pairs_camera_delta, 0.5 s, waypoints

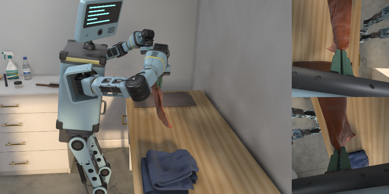R 72 -64 1620, -2 86 50, 99 -3 10, 4. L 24 -231 2024, 5 100 0, -99 5 11, 3. Base. Camera 1772, 1 -92 -38

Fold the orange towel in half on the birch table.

R: position x=+0 y=+0 z=+0 rotation rx=+0.0 ry=-0.1 rz=-0.1 grip=-4 | L: position x=+0 y=+0 z=+0 rotation rx=+0.0 ry=-0.1 rz=-0.1 grip=-1 | base forward=-47 left=+14 turn_left=+0.1
